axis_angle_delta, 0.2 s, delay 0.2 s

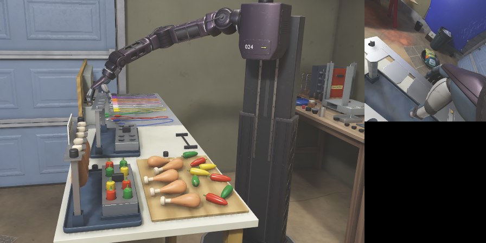R 426 -589 198, -1 11 -99, 70 -71 -9, 67, tips 13 -1 104, 18 79 105, 3 79 105, -10 79 102, -23 79 90. Base. Camera 1515 524 535, -82 -51 -27, -54 84 2

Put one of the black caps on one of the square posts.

position: -1.6 1.4 6.0; gripper: 4.0; thumb: 0.0 1.5 0.0; index: 0.0 -1.5 0.0; middle: 0.0 -1.3 0.0; ring: 0.0 -1.3 0.0; little: 0.0 -1.2 0.1
